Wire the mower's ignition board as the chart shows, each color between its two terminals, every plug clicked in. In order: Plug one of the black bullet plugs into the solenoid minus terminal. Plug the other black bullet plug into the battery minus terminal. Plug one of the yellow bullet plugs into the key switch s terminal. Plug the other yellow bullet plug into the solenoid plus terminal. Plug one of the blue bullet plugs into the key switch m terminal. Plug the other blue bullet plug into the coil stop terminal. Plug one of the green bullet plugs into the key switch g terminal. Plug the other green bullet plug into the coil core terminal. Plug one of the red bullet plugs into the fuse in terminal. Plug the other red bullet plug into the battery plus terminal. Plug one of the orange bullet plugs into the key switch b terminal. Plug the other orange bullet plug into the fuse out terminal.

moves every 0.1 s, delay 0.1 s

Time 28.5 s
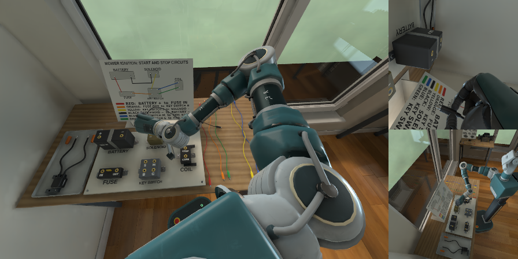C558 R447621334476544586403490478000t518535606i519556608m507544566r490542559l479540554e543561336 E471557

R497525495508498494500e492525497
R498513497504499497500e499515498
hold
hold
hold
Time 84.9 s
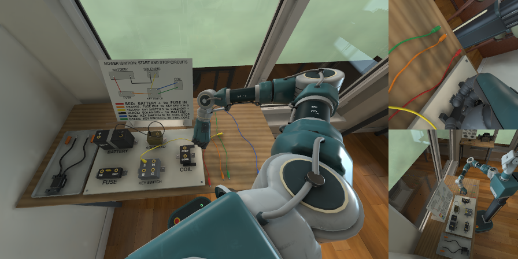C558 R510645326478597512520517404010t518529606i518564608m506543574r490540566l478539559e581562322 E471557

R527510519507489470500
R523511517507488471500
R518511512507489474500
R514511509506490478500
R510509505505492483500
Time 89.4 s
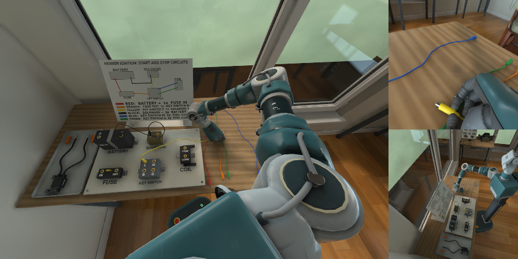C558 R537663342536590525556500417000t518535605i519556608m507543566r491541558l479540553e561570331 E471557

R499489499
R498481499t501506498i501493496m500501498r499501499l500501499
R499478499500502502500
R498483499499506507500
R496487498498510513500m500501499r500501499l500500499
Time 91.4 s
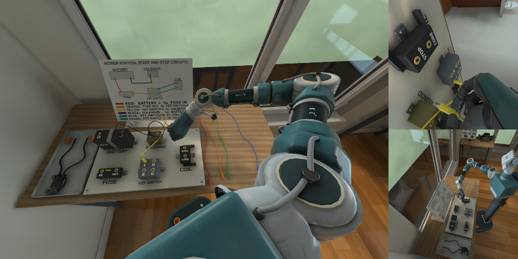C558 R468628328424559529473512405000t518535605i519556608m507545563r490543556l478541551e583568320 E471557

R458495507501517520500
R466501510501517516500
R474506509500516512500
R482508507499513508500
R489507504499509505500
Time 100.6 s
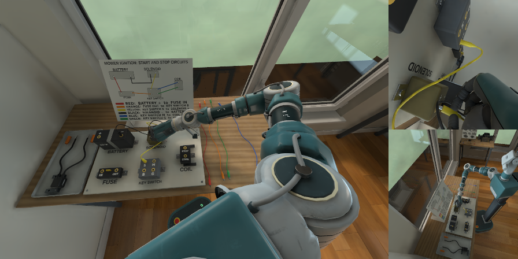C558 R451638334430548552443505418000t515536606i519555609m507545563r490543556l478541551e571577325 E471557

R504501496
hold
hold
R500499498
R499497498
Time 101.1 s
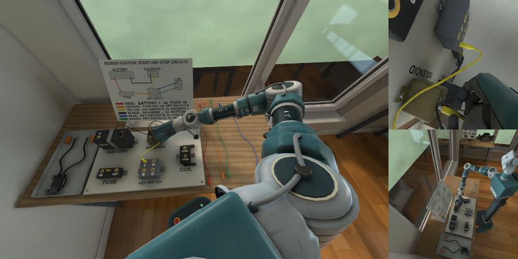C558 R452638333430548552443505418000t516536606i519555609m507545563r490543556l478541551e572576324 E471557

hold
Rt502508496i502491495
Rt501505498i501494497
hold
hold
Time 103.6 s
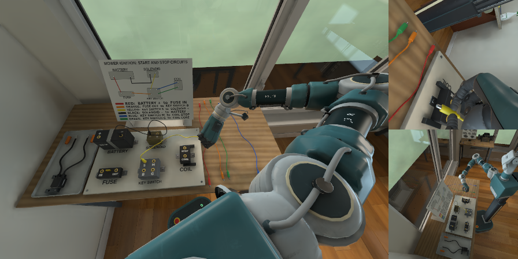C558 R515637318459591511486505401000t517536607i520555609m507545563r490543556l478541551e600556306 E471557

R539531493497488472500
R533530494497488473500
R525527495498488476500
R517524497499489480500
R510519498500491485500
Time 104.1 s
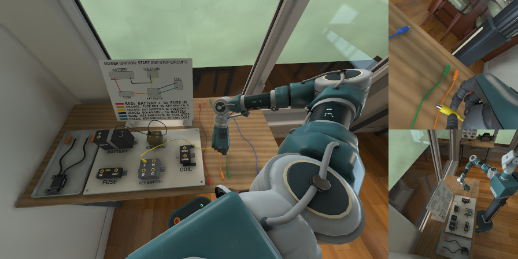C558 R534652315501600501509501400000t517536607i520555609m507545563r490543556l478541551e590561316 E471557

R505513497501494489500
R502506498501497494500t501508496i500491495
Rt501505497i500494496
R500500499
hold
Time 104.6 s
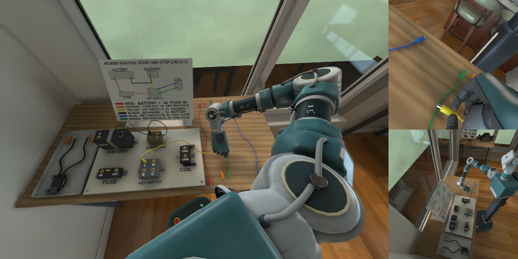C558 R537657315514599502516500401000t517535607i519555609m507545563r490543556l478541551e585562319 E471557

R499501499i501494497
R499506498
R499510498
R499511498
R498510498
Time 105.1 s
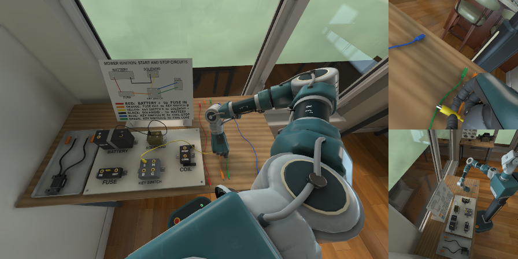C558 R537660314514599502516500401000t517535606i519555609m507545563r490543556l478541551e584564320 E471557

R498507498
R499504499
hold
hold
Rt501506498
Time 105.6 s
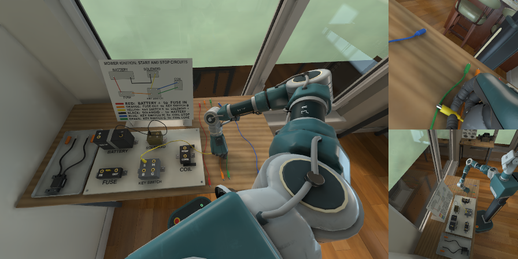C558 R536663314514599502516500401000t517535606i519555609m507545563r490543556l478541551e583565321 E471557

Rt500503499i500497499
Rt500499500i500500501
R500500498i500501500
Rt500498499i500502499
Rt500498500i500502499
Rt501496501i500503499
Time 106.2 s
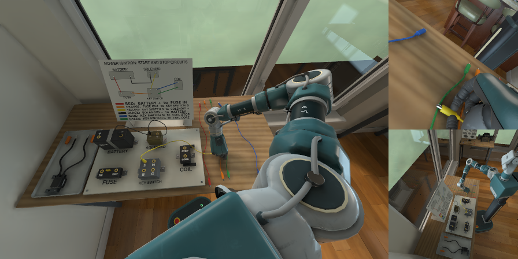C558 R536663314514599502516500401003t517533606i519557609m507545563r490543556l478541551e583565321 E471557

Rt500493501i499509499m500499505r500498503l500499501
Rt500496500i499507499m500499506r500498506l501498505
Rt500499499m500500506r500498506l500499504
Rt501502499m500500506r500500503l500499503
Rm500499505r500500502l500500502
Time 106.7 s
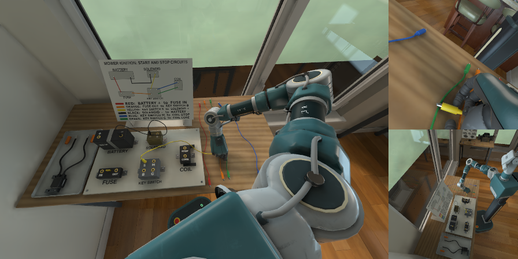C558 R536663314514599502516500401012t517528606i518564608m507544569r490540562l478540555e583565321 E471557

R499498499t500501500m500499504r500500502
R498494499r500499503l501500502
R497489498r500500502
R494486498500500498500m500500501r500500502l500500502e497494503
R490484498500499495500l500500502
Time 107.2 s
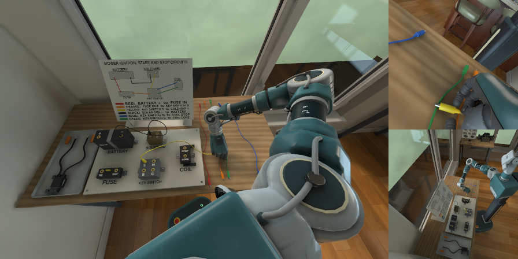C558 R536660314514599502516500401010t517529606i518565608m507543574r490540565l479539557e583564321 E471557

R486485498501499491500r500500501
R484488497502499486500
R485491497502499485500
R486494498503498486500
R489495498503499489500
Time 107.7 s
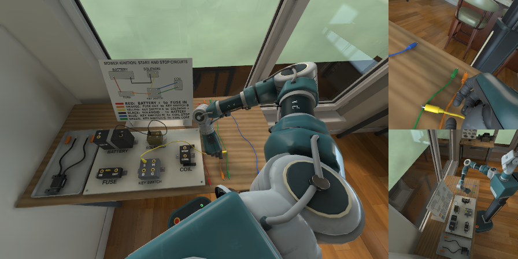C558 R530653313533594505518499402010t517529606i518565608m507543574r490540566l478539559e570564328 E471557

R492496498503499492500
R495497498502499495500
hold
hold
hold
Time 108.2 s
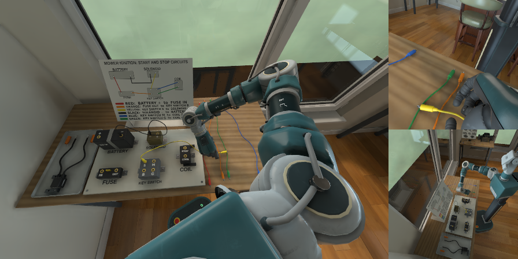C558 R527652313543590509520500402010t517529606i518565608m507543574r490540566l478539559e564564330 E471557

hold
R501500499
R506503498499498503500t500501500i500499500
R513507498498496507500t501504498i501496498m500500499r500500499l501500499
R519509498497494511500t500501500i500499500m499500500r500500501l500500501
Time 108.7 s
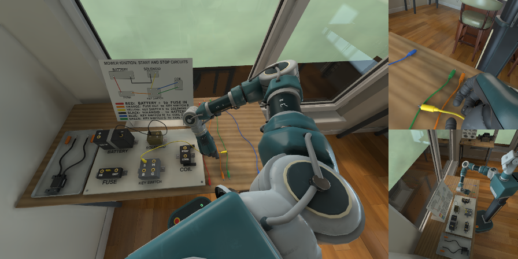C558 R529653313540591508521499402009t517530606i518564608m507543574r490540566l478539559e568564329 E471557

R521511498497493512500t500504499i500496499m500500499r500500499l500500499
R517513498498493510500t500500501i500499501m500500501r500500501l500500501
R512514498498495507500t500501500i500498500m500501500r500500499
R507513499t501505498i501495498m500500498r500500498l501500498
R504512500500499501500t500500501i500501500m500500501r499500500l500499500
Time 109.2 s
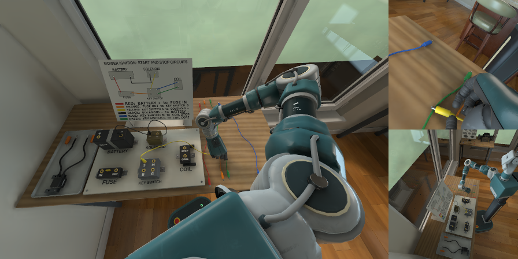C558 R536660313523597507531500405005t518533606i518561607m506544574r490540566l479539559e577565324 E471557

R501510499t500499501m500500501r500500501l500500501
R500508499
hold
R499502498
Ri500500501
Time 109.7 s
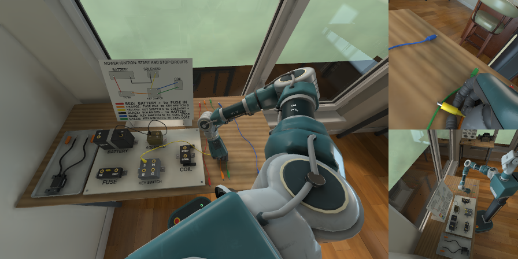C558 R537663313523597508532500405005t518533606i518562607m506544574r490540566l479539560e576567325 E471557

Rt499499501
R500501499
R500498499i499500501
R500496499t499499501
R499496498e499496501
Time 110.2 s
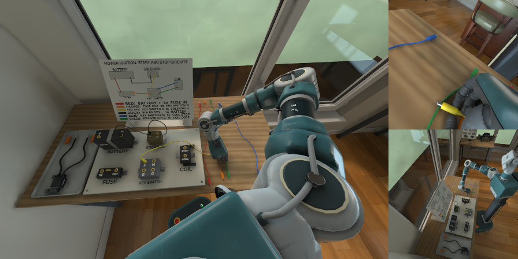C558 R537663313523597507532500405005t517532606i518562608m506544574r490540566l479539560e577566325 E471557

hold
hold
hold
Rt500502500i500498500
Rt500505500i501494500
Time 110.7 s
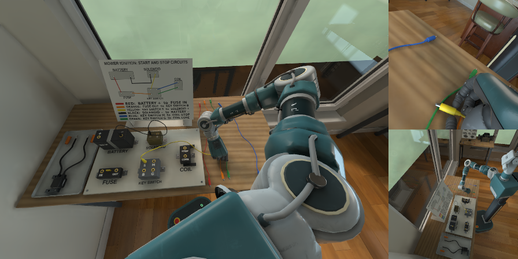C558 R537663313523597507532500405005t517532607i518561608m506544574r490540566l479539560e576566325 E471557

hold
Ri501494500
Rt500499498i500498498l500500499
Rt501502498i501496497m500500498r500500498l500500498
Rt501505496i501495495m500500497r500500497l501500497
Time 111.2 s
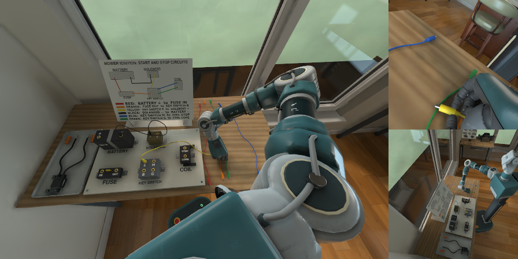C558 R537663313523597507532500405001t517534606i519557608m506544574r490540566l478539559e576566325 E471557

Rt501506497i501494497m500500497
Rm500500497r500500497l501501497
Rm500500497r500500497
Rt501506498m500500497l500500498
R500499499i501494497m500500497r500500497l500500498
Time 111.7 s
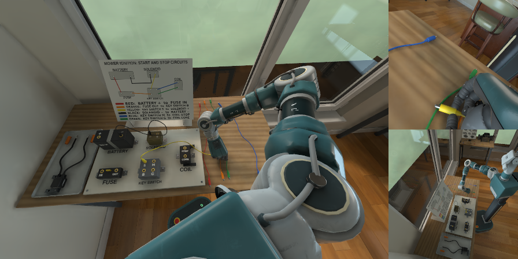C558 R537663313523597507532500405000t518535606i519556607m507544569r490540561l479540555e576566325 E471557

R500496499
R500492498m500500497r500501497l500501498
R499486498
R499481498m500500497l500501498
R496480500500504504500r499501498
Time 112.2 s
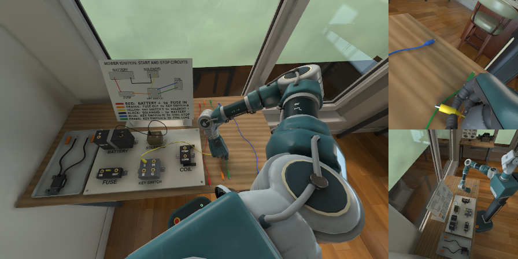C558 R537657313523597507532500405000t518535606i519556608m507544565r490541558l479541552e578563324 E471557

R491484501499509510500
R482485502499512516500m500501499l500501499
R472483503499512520500r500502499
R460481505500511523500
R452481506501510525500
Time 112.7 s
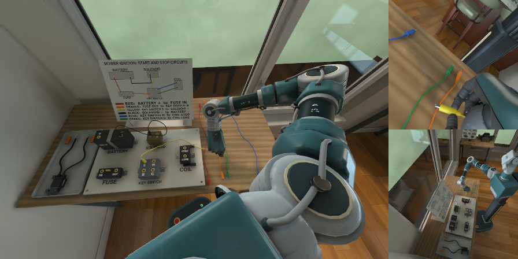C558 R524649315495600504513505401000t518535606i519556608m507545563r490543556l478542551e587560318 E471557

R447481507502510526500
R445480507502510527500
R444480507502509527500
R445480507502509526500e497502502
R445481507502509525500e495503504
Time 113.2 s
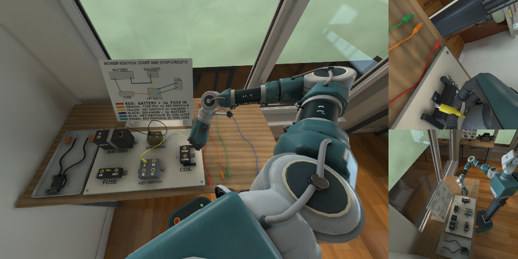C558 R494638320453587512492509401000t518535606i519556608m507545563r490543556l478542551e587561318 E471557

R445481508503510525500
R447483508504511525500
R448484509504512525500
R450486512504514524500
R453490514505516523500
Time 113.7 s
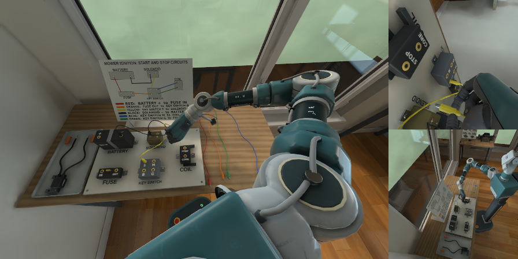C558 R466628326425559530467507406000t518535606i519556608m507545563r490543556l478542551e583567321 E471557

R460496515505516520500
R469502513504516516500
R478506510502514511500
R485507506501511507500
R492505502
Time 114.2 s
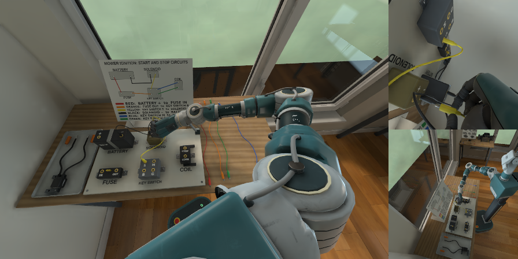C558 R452628334424539552444500417000t518535606i519556608m507545563r490543556l478542551e578580320 E471557

R496502500500503501500
R499501499
R499500498
hold
hold
hold
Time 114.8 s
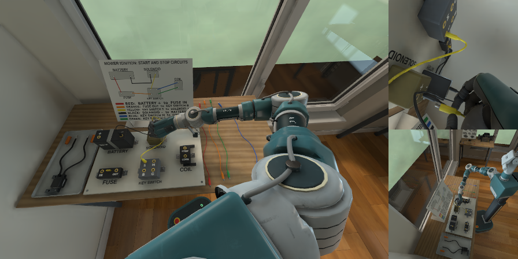C558 R451629334425538554441500419000t518535606i519556608m507545563r490543556l478542551e577582320 E471557

R499499498
hold
R499499498
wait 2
R498507499498500499500t501508497i502493497
R497514500496500497500t501512494i502489494l500499500
R497517500i502488493
R498514500t501512494
R500511499
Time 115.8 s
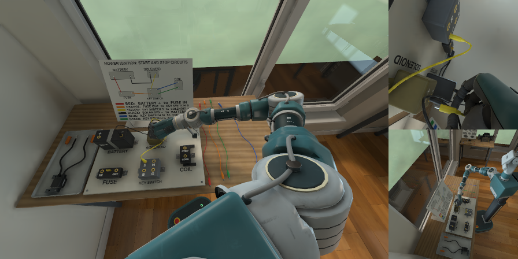C558 R450635335426542553441498419000t517536605i520556608m507545563r490543556l478542551e575584320 E471557

R500506499
hold
R499500498
hold
hold
R500499499494499503500
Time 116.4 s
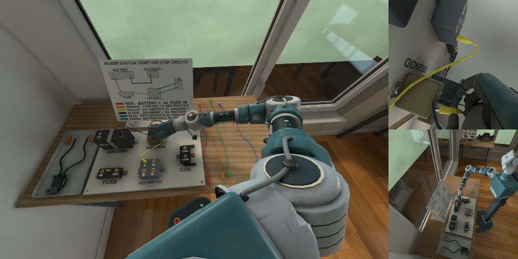C558 R450637335426542553441498419000t516537605i521556608m507545563r490543556l478541551e575586319 E471557

R500499500489499506500
R501500500486500508500
R500499500487500508500
R500500500492500505500
hold
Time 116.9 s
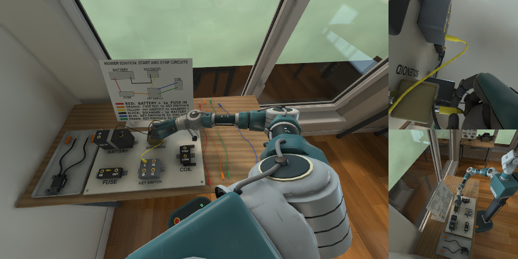C558 R450637335421543544443476421000t516537605i521556608m507545563r490543556l478541551e576596313 E471557

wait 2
R500500498
hold
R501500499
hold
R500500499
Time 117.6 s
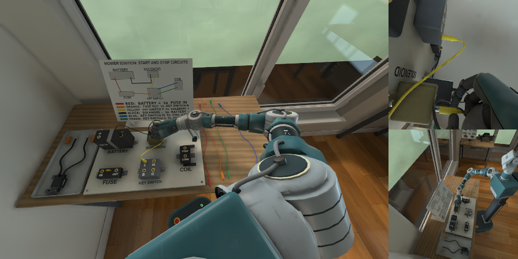C558 R451637335421543544443475421000t516537605i521556608m507545563r490543556l478541551e576596312 E471557

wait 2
R499500498
R499500497
R500501497
R500503498
R500504499
R500505499
